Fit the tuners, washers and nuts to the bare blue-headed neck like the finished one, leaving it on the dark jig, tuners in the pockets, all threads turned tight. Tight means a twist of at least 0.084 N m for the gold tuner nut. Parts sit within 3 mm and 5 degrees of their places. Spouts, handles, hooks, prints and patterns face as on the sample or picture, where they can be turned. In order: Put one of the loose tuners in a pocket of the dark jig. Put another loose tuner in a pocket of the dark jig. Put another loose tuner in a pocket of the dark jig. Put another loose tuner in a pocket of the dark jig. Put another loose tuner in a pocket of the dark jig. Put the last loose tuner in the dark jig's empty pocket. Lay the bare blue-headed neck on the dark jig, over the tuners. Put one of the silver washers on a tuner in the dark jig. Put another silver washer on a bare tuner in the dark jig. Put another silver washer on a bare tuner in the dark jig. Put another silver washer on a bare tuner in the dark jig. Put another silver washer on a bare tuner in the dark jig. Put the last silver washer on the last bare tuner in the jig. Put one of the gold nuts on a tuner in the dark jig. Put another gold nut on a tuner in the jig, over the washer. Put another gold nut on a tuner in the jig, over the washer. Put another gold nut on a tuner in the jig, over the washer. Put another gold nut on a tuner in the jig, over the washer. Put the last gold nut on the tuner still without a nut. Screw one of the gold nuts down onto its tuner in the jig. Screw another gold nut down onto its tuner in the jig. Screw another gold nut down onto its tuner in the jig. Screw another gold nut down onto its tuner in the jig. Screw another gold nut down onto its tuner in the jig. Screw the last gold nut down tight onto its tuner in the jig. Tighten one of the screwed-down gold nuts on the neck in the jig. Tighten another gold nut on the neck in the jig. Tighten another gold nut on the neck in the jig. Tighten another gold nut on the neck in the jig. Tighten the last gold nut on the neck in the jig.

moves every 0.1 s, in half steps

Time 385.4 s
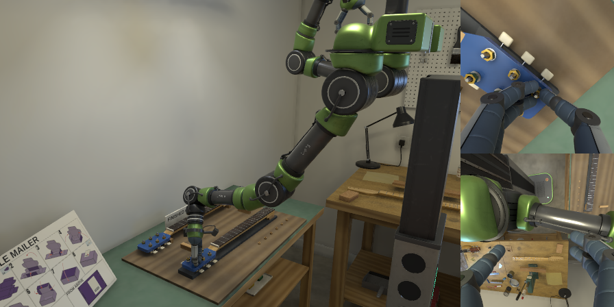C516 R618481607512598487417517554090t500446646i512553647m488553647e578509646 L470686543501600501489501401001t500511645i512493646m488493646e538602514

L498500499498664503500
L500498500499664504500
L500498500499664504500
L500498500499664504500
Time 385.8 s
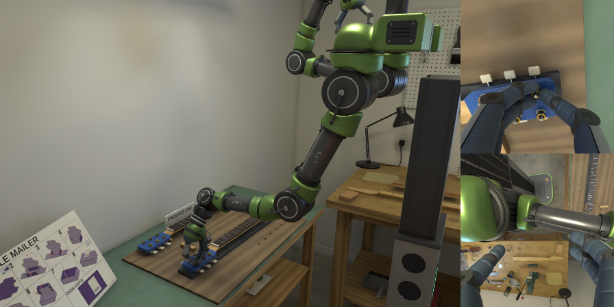C516 R618481607512598487417517554090t500446646i512553647m488553647e578509646 L470686544502600500416502445001t500511645i512493646m488493646e552611505

L500500500499658504500
L500500500501646506500
L500498500502628504500t500494498i500503499
L498498499504588505500t500498499i500501500m500501500
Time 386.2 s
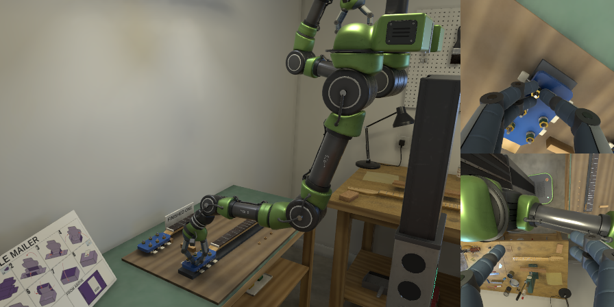C516 R618481607512598487417517554090t500446646i512553647m488553647e578509646 L470686544501600499402501520001t500511645i512493646m488493646e560614497

L498498499502542504500t500501500i500499500m500499500
L500494500502498504500t500502500i500498500m500498500
L501492498500466503500t500503500i500497500m500496500
L501492498502430501500t500503500i500497500m500496500
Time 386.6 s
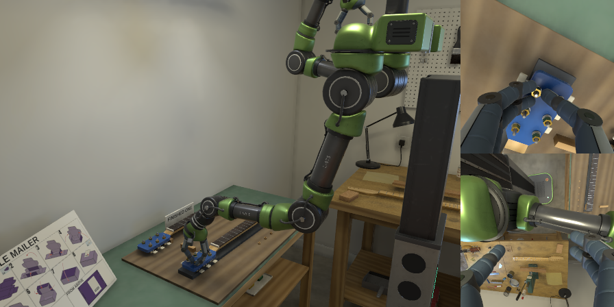C516 R618481608512598487417517554090t500446646i512553647m488553647e578509646 L470685544500600500402500521007t500514645i512490646m488490646e561615496

L500492497500398500500
L500494497500372500500t500501500i500497500m500497501
L500494497499352502500i500497500
L500496497499342502500
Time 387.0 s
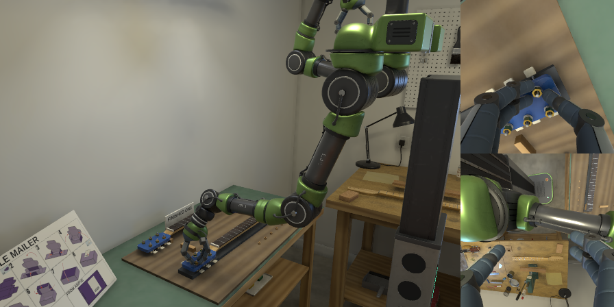C516 R618481608512598487417517554090t500446646i512553647m488553647e578509646 L471685543501600500411501455011t500516645i512487646m488487647e557613501

L500496497498336503500m500499500
L500496497499334502500m500499500
L502496497497334500500
L502496497498334499500
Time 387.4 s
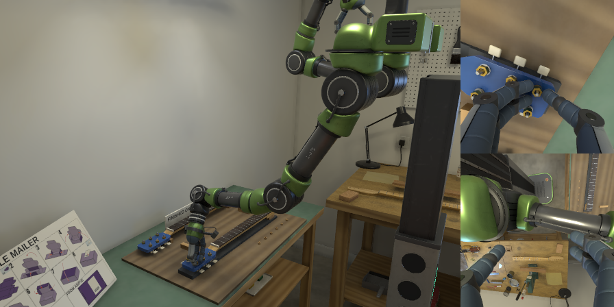C516 R618481608512598487417517554090t500446646i512553647m488553647e578509646 L470685544500600501479501402012t500516645i512486646m488486647e544606511

L504496495497334498500
L504494495498334499500
L505494496500334497500
L505494496500334497500
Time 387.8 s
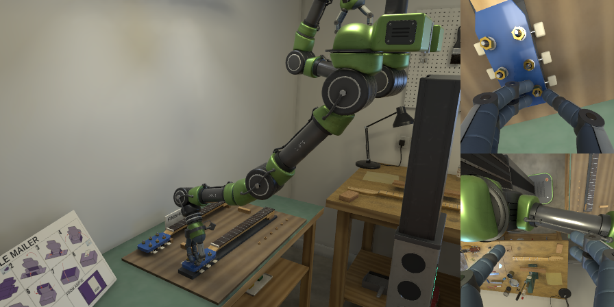C516 R618481608512598487417517554090t500446646i512553647m488553647e578509646 L471685544499600500563501423012t500516645i512486646m488486647e530597516

L504496498500334497500
L504496498500334497500
L504496498501334498500
L503496500501334498500
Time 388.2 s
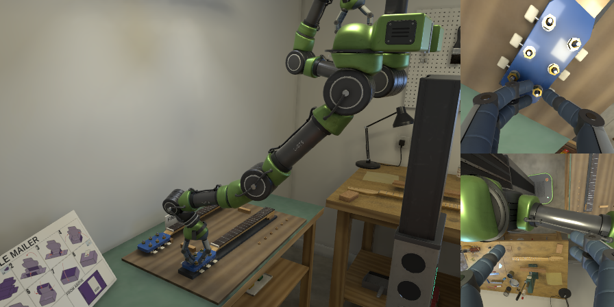C516 R618481608512598487417517554090t500446646i512553647m488553647e578509646 L471685544499600499600501501012t500516645i512486646m488486647e526596511

L503498500503334500500
L503498500503334500500
L504498501503334500500
L504498501503334500500
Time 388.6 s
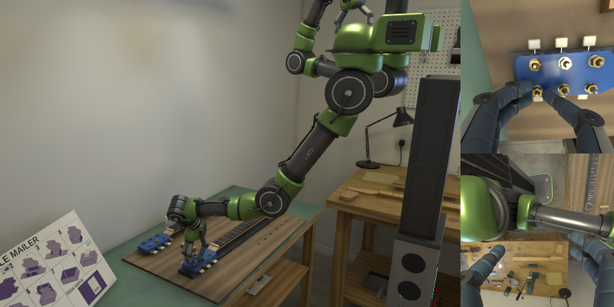C516 R618481607512598487417517554090t500446646i512553647m488553647e578509646 L470685544500600499562501579012t500516645i512486646m488486647e536605502

L503498500503334500500
L500498500503334500500
L500500500503334502500
L500502500502342504500
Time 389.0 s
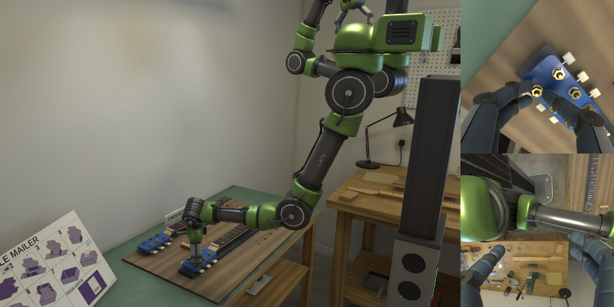C516 R618481607512598487417517554090t500446646i512553647m488553647e578509646 L471685544502600499477501597012t500516645i512486646m488486647e551612496

L500504500502354504500
L497502500502370504500
L496500502502408504500
L499500502502446504500
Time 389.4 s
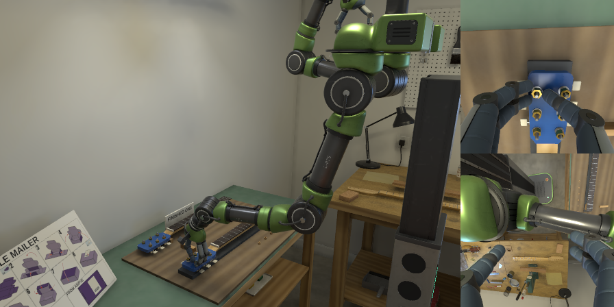C516 R618481608512598487417517554090t500446646i512553647m488553647e578509646 L470686544501600500422500563012t500516646i512486646m488486647e560615495

L499498502
hold
hold
hold
L504500498t500497500i500503500m500503500
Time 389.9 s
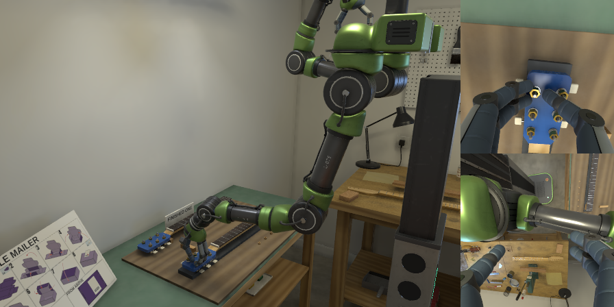C516 R618481608512598487417517554090t500446646i512553647m488553647e578509646 L470686544500600501418499558012t500516646i512486646m488486647e561615495

L505500496500504500500t500495500i500505500m500505500
L505500496500522500500t500495500m500505500
L502500497500544500500t500497500i500505500m500505500
L502500497500578500500t500498499i500501499m500501499
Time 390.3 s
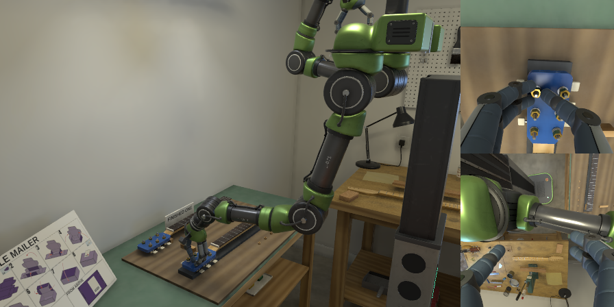C516 R618481608512598487417517554090t500446646i512553647m488553647e578509646 L470686544500600500424499565006t500513646i512490647m488490647e561615494

L504500498500606500500t500494498i500502499m500502499
L503500500500630500500t500491496i500504498m500503498
L503498500502648501500
L503498500503658500500t500493497m500503499
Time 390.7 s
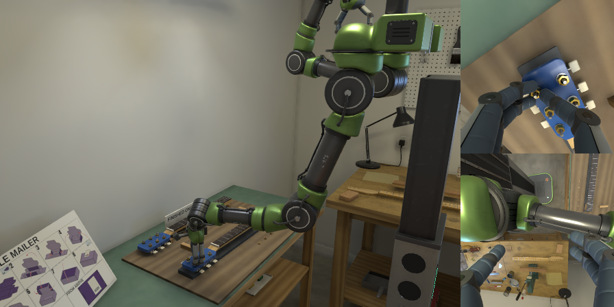C516 R618481608512598487417517554090t500446646i512553647m488553647e578509646 L471686544500600499476501597002t500511645i512492646m488492646e554613495

L504498498503664500500m500503499
L504498498502666497500
L505496496502668497500
L505496496500668497500
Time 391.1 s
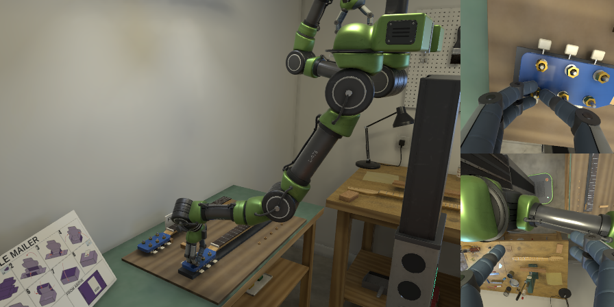C516 R618481608512598487417517554090t500446646i512553647m488553647e578509646 L471686544499600500560501580002t500511645i512492646m488492646e539606500

L504496495500666497500
L504496495500666497500
L504496495498666496500
L502496494497666498500
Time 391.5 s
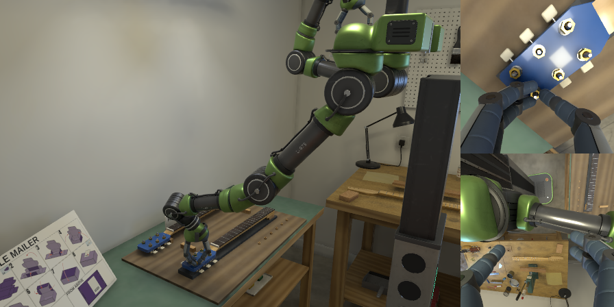C516 R619481608512598487417517554090t500446646i512553647m488553647e578509646 L471686544499600501600501503002t500511645i512492646m488492646e527597509

L502496494497668498500
L502496494497668500500
L501496496497668500500
L501496496497666500500
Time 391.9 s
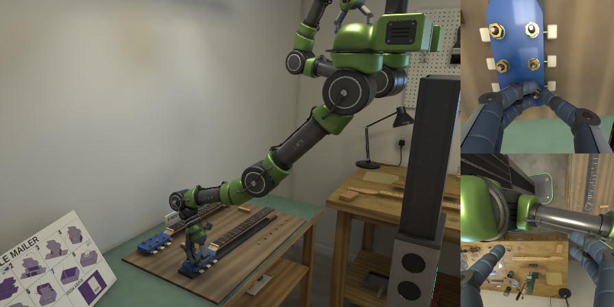C516 R618481608512598487417517554090t500446646i512553647m488553647e578509646 L471686543500600502565501424002t500511645i512492646m488492646e528595515

L501496496496666502500
L500496497496668502500
L500496497498668503500
L500496497498668503500
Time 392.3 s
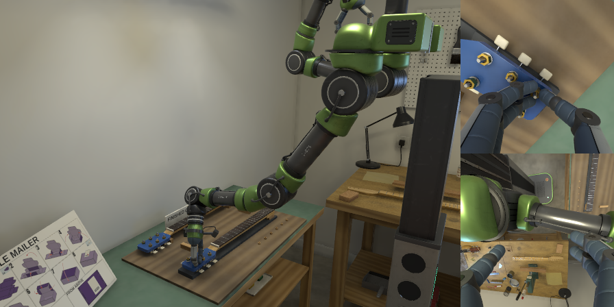C516 R618481607512598487417517554090t500446646i512553647m488553647e578509646 L471686543501600501481501402002t500511645i512492646m488492646e541604512

L501498498498668503500
L501498498499668504500
L501498498499668504500
L501498498501660506500
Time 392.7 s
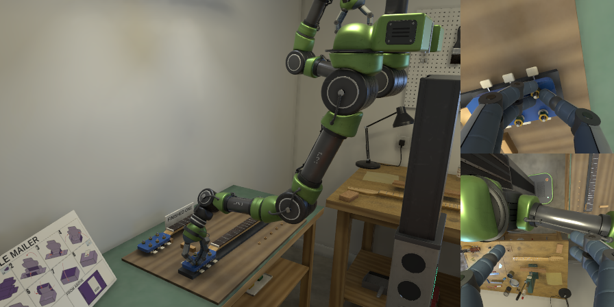C516 R618481607512598487417517554090t500446646i512553647m488553647e578509646 L470686543502600500411502454001t500511645i512492646m488492646e555612503

L502498501501646506500
L502498501502630507500t500495498m500502499
L500498500504590505500t500498500i500501500m500501500
L500498500502546504500t500501500i500499500m500499500
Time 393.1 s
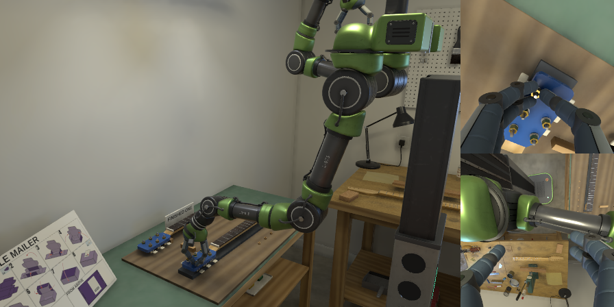C516 R618481607512598487417517554090t500446646i512553647m488553647e578509646 L470686543501600499403501525002t500511645i512492646m488492646e561615496

L500494500500500503500t500502500i500498500m500498500
L501492498502468501500t500503499i500496500m500496500
L501490498500432500500i500497500m500497500
L501492496500402500500t500501500
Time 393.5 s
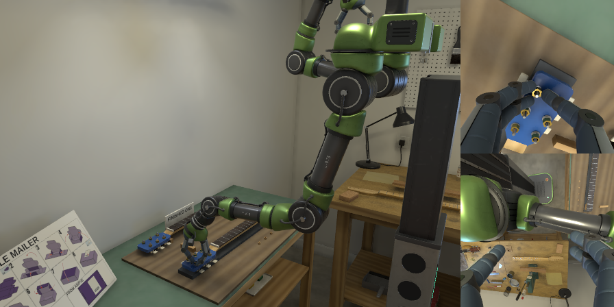C516 R618481608512598487417517554090t500446646i512553647m488553647e578509646 L471685543500600500401500517008t500514645i512489646m488489646e561615496

L500494497500374500500i500498500m500498500
L498494496499356502500i500497501
L500496497499342502500m500498501
L500496497498336503500
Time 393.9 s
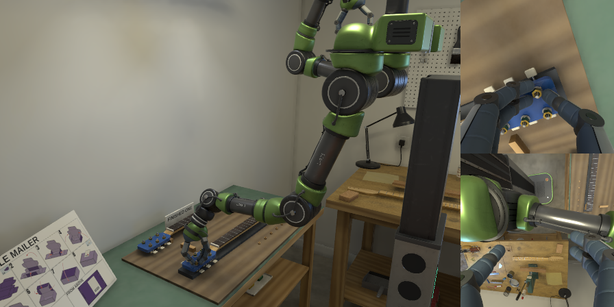C516 R618481608512598487417517554090t500446646i512553647m488553647e578509646 L471685543501600500415501448011t500515645i512487646m488487646e555612503

L501496498498334503500
L501496498497334500500
L502496497498334499500
L504494495498334499500
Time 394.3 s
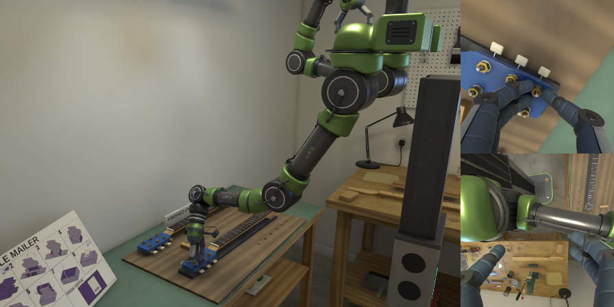C516 R618481608512598487417517554090t500446646i512553647m488553647e578509646 L471685543499600501487501401011t500515645i512486647m488486647e541604512

L504494495498334499500
L505494496498334499500
L505496496500334497500
L504496498500334497500
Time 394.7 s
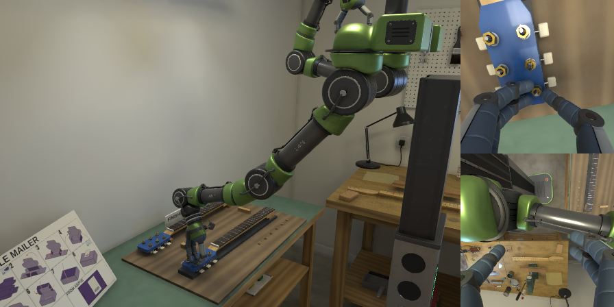C516 R618481608512598487417517554090t500446646i512553647m488553647e578509646 L471685543499600500570501428011t500515645i512486647m488486647e529596515

L504496498501334496500
L504496498502334497500
L503496500501334498500
L503498500501334498500
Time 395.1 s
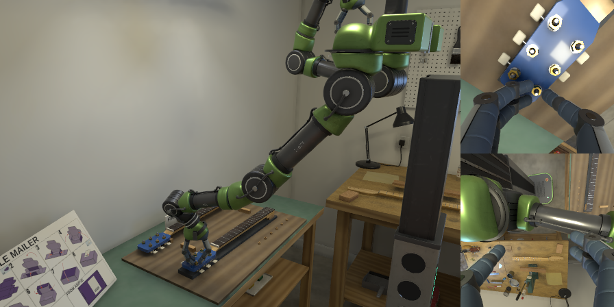C516 R618481608512598487417517554090t500446646i512553647m488553647e578509646 L471685543500600500600500510011t500515645i512486647m488486647e528598508

L503498500501334498500
L504498501503334500500
L504498501503334500500
L502498501502334501500
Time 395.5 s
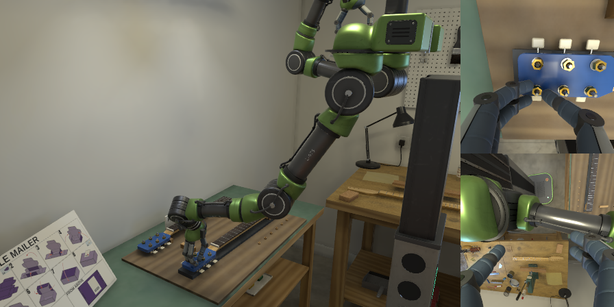C516 R618481607512598487417517554090t500446646i512553647m488553647e578509646 L471685544500600499555501584011t500515645i512486647m488486647e540607500

L500498500502334501500
L500500500503334502500
L500502500502340504500t500496500i500505500m500506500
L500502500502352504500
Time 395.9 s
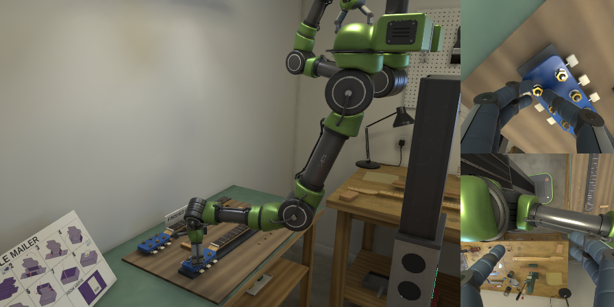C516 R618481607512598487417517554090t500446646i512553647m488553647e578509646 L471685543502600499469501595010t500514645i512487647m488487647e555613495

L497502500501368506500t500501500i500505500m500506500
L497502500504404505500i500505500m500506500
L497502500502444504500t500501500i500505500
Lt500496499i500501499m500502499
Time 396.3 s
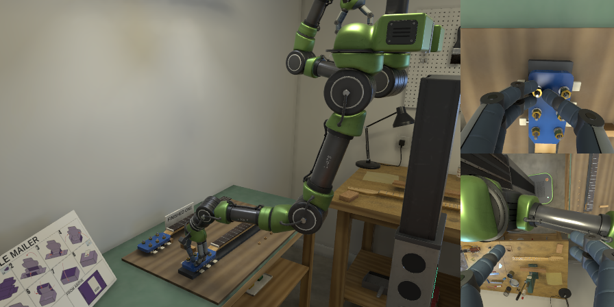C516 R619481608512598487417517554090t500446646i512553647m488553647e578509646 L470686544500600500421500561005t500515645i512493647m488493648e561615494

Lt500492498i500503498m500504497
hold
L501500498t500496499
Lt500496498
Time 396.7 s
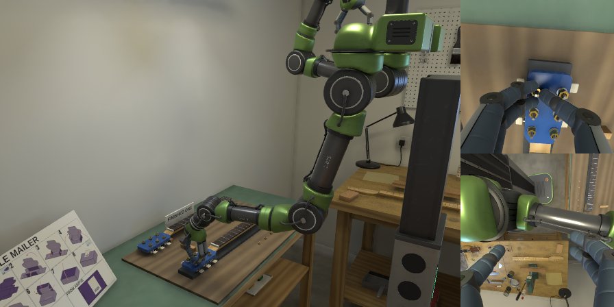C516 R618481608512598487417517554090t500446646i512553647m488553647e578509646 L470686544500600500419499558000t500511645i512493646m488495645e561615495

L502502497500516500500
L502502497500538500500
L504502498500570500500
L504502498500598500500t500498500
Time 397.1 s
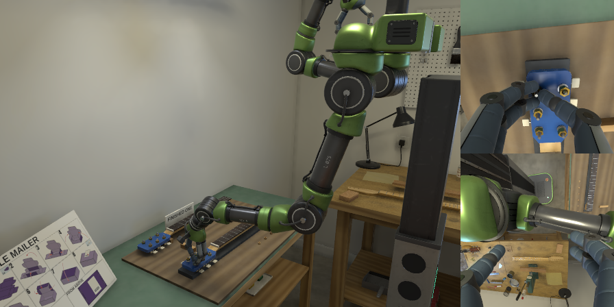C516 R619481608512598487417517554090t500446646i512553647m488553647e578509646 L470686544500600500433500574000t500510644i512493646m488497644e560615494

L504502498500622500500
L504504498500642500500
L506504499501656498500
L506504499503664500500
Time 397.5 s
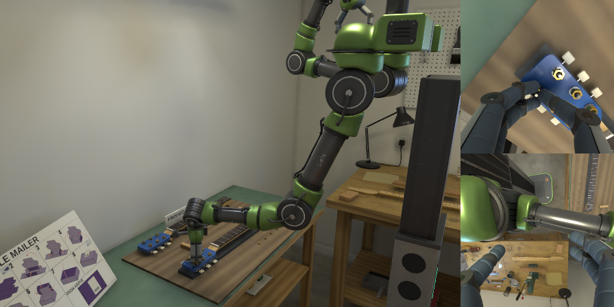C516 R619481608512598487417517554090t500446646i512553647m488553647e578509646 L471686544499600498501502600000t500510644i512494646m488499644e552612496

L504502498504668498500
L504502498502668497500
L505502496502668497500
L505502496501668496500
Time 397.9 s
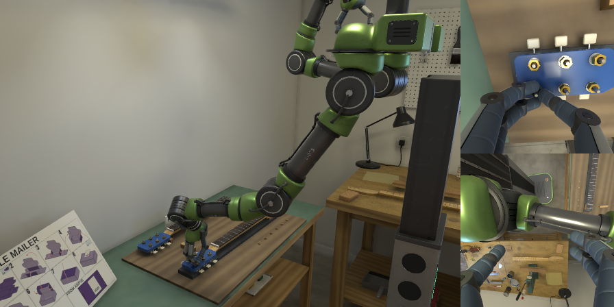C516 R619481608512598487417517554090t500446646i512553647m488553647e578509646 L471686544498600500579502561000t500510644i512494646m488499644e536605502

L505502496501668496500
L505502496499668494500
L505502496498668496500
L505502496498668496500
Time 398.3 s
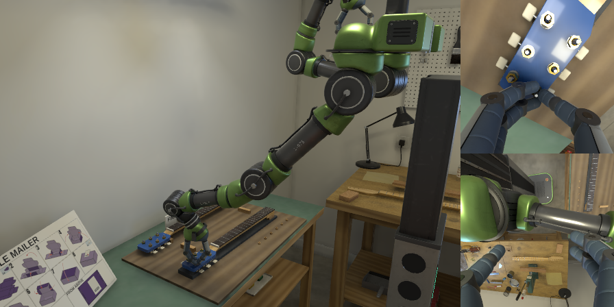C516 R619481608512598487417517554090t500446646i512553647m488553647e578509646 L471686543499600500597501477000t500510644i512494646m488499644e525595511

L505502496500668497500
L504502495498668496500
L504502495497668498500
L504502495497668500500
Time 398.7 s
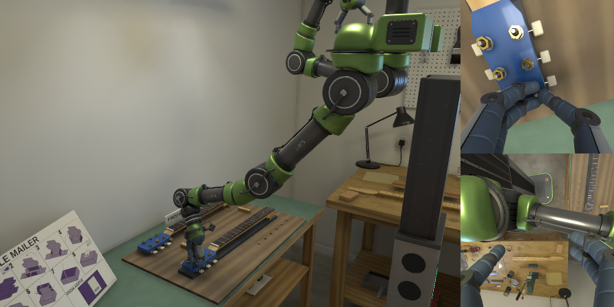C516 R618481608512598487417517554090t500446646i512553647m488553647e578509646 L470686543500600501542501409000t500510644i512494646m488499644e530596516

L504502495497668500500
L502502497497668500500
L502502497497668500500
L502502497497668500500
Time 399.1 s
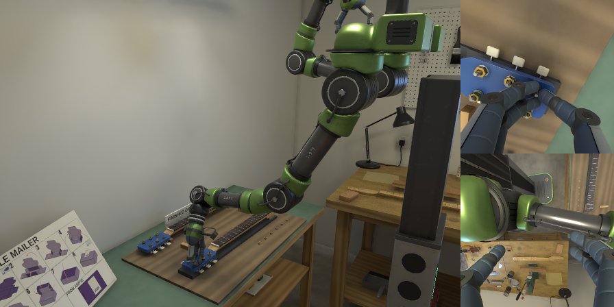C516 R619481608512598487417517554090t500446646i512553647m488553647e578509646 L470686543500600501456501410000t500510644i512494646m488499644e544606511

L502502497497668500500
L504502498499668502500
L504502498499664504500
L502502497499652504500
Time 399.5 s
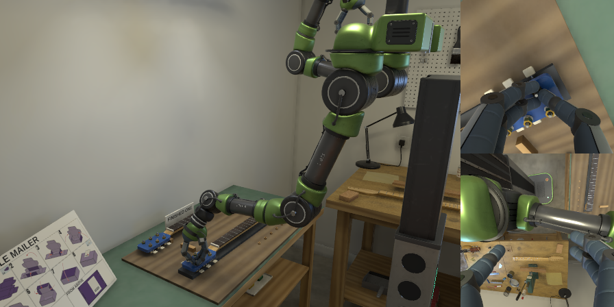C516 R618481608512598487417517554090t500446646i512553647m488553647e578509646 L470686544501600500402501478000t500510644i512494646m488499644e556613501

L502502497501638506500
L501502498502604504500t500499499i500501499m500497501
L500500497502560504500t500502500i500497500m500493502
L501498496500514503500t500505501i500493501m500489502
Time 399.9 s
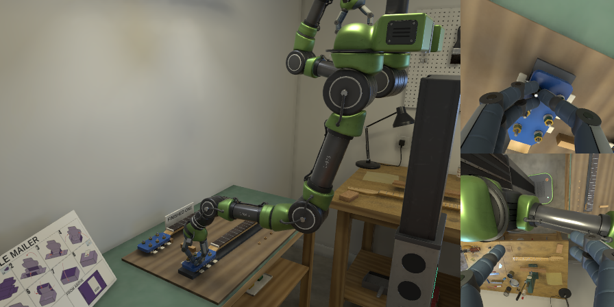C516 R618481608512598487417517554090t500446646i512553647m488553647e578509646 L470686544499600500405499530000t500511644i512493645m488496645e561615496

L501496496500480500500i500492501m500489502
L502494497500446500500t500504501m500491502
L502492497500412500500m500496501
L502492497500386500500
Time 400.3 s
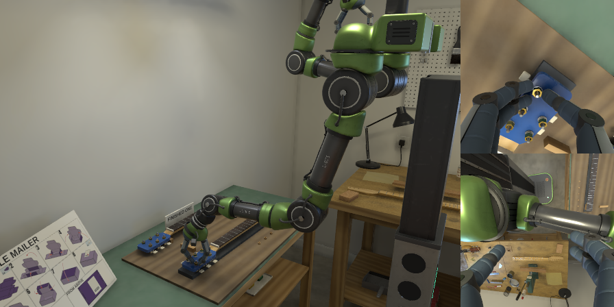C516 R618481607512598487417517554090t500446646i512553647m488553647e578509646 L471685543500600500400500501012t500515645i512486646m488486647e561615497

L500494497500370500500
L498496499499362502500
L498500499499360502500
L501502498499358502500t500496500i500504500m500505500
